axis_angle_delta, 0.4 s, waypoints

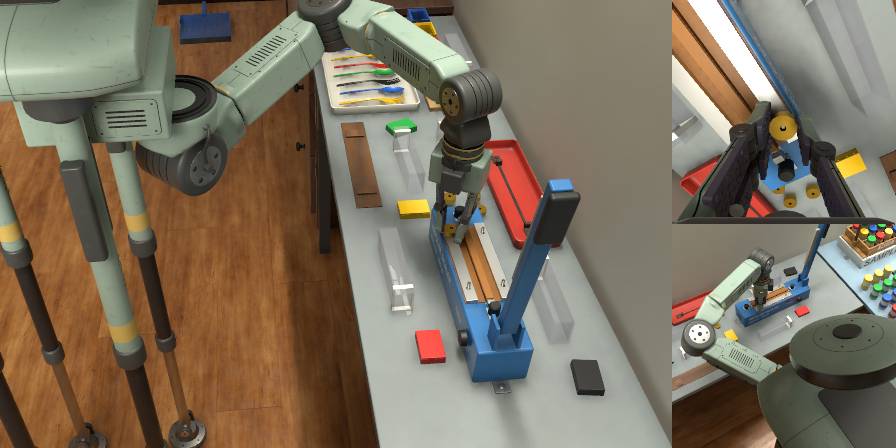R 657 -101 100, 0 0 -100, -85 53 0, 23. Base. Camera 354 -1019 921, 9 75 -66, 99 -11 1

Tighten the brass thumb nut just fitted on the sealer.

position: 0.0 -0.1 0.0; rotation: 0.00 0.00 -1.00 34.2; gripper: 1.4
base: 0.0 -0.1 0.0
